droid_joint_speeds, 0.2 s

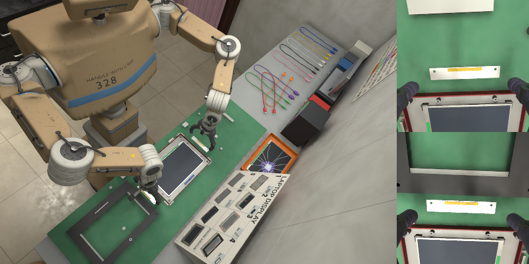R joints 96 13 -115 81 -67 8 -21, 431 -170 52, 0 0 -100, -100 0 0, 107, tips 0 -62 146, 0 61 147. L joints 94 14 -112 81 -69 6 -23, 429 170 51, 0 0 -100, 100 0 0, 106, tips 0 62 146, 0 -61 147. Torso joints 554. Base. Camera 600 -355 1012, -19 49 -85, 73 65 21

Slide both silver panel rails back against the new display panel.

[-0.08, -0.03, -0.04, -0.08, 0.06, -0.04, -0.04, 0.26, 0.000, 0.020, 0.000, 0.000, -0.020, -0.001, -0.08, -0.02, -0.04, -0.08, 0.06, -0.04, -0.05, 0.26, 0.000, -0.019, 0.002, 0.000, 0.019, 0.002, 0.000, 0.000, 0.000, 0.00]
